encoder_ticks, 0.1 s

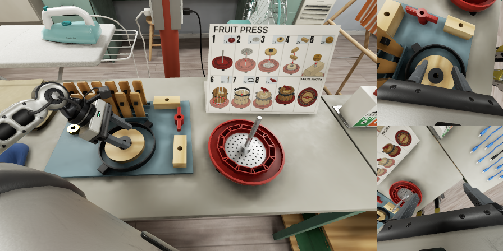R joints 108 35 -104 62 -76 94 -155, 561 -273 302, 0 0 -100, 0 -100 0, 110. L joints -33 49 25 117 -97 72 -57, 314 341 75, 31 -49 -81, -84 -54 0, 60. Torso joints 459. Base. Head 26 52. Camera 108 33 526, 56 27 -78, 43 -90 0
3273,2450,868,2751,1186,3117,287,110,1670,2601,2335,3375,940,2863,1399,60,459,0,0,2048,2340,2635

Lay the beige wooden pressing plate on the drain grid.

3273,2450,868,2751,1186,3117,287,110,1650,2598,2363,3362,949,2870,1375,60,459,0,0,2048,2340,2635
